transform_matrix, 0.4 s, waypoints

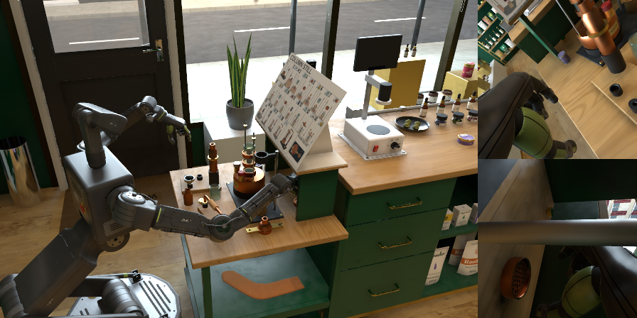R 758 -311 63, 68 -26 -69, 48 86 15, 50, tips 15 2 124, 14 91 125, 6 43 74, -10 40 66, -22 40 60. L 469 215 173, 14 -10 -99, -80 57 -17, 41, tips 15 -9 124, 15 -85 125, 7 -44 74, -10 -40 66, -22 -40 59. Base. Camera -306 -1351 1074, 50 71 -50, 81 -58 -1
right matrix: -0.558 0.480 0.677 0.758 0.432 0.864 -0.258 -0.311 -0.709 0.148 -0.690 0.063; gripper: 0.050; thumb: 0.015 0.002 0.124; index: 0.014 0.091 0.125; middle: 0.006 0.043 0.074; ring: -0.010 0.040 0.066; little: -0.022 0.040 0.060
left matrix: -0.579 -0.803 0.141 0.469 -0.815 0.571 -0.098 0.215 -0.002 -0.172 -0.985 0.173; gripper: 0.041; thumb: 0.015 -0.009 0.124; index: 0.015 -0.085 0.125; middle: 0.007 -0.044 0.074; ring: -0.010 -0.040 0.066; little: -0.022 -0.040 0.059
base: 0.000 0.000 0.000

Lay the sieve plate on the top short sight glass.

right matrix: -0.674 0.413 0.613 0.747 0.306 0.911 -0.278 -0.311 -0.673 0.001 -0.740 0.014; index: 0.014 0.090 0.125; ring: -0.010 0.040 0.065
left thumb: 0.015 -0.008 0.124; index: 0.015 -0.086 0.125; ring: -0.010 -0.040 0.065
